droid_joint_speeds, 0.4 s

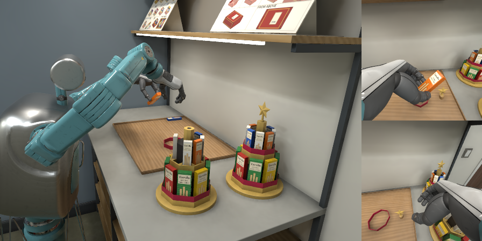R joints 152 39 -95 98 100 -77 99, 553 -105 325, 12 56 -82, 92 -38 -13, 32, tips 15 23 125, 21 71 125, 5 70 125. L joints 126 42 -66 124 74 -96 120, 512 99 276, 31 -54 -78, -88 -47 -3, 23, tips 14 -27 124, 21 -65 125, 3 -65 125. Torso joints 160. Base. Camera 337 -1081 568, 24 92 -32, 97 -24 3

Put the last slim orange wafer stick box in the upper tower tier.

[0.02, -0.48, 0.00, -0.43, 0.22, -0.28, 0.68, 0.67, 0.000, 0.000, 0.000, 0.000, 0.000, 0.000, 0.000, 0.000, 0.000, 0.02, -0.08, -0.01, -0.06, 0.00, -0.04, 0.09, 0.92, 0.000, 0.000, 0.000, 0.000, 0.000, 0.000, 0.000, 0.000, 0.000, 0.000, 0.000, 0.000, 0.000]
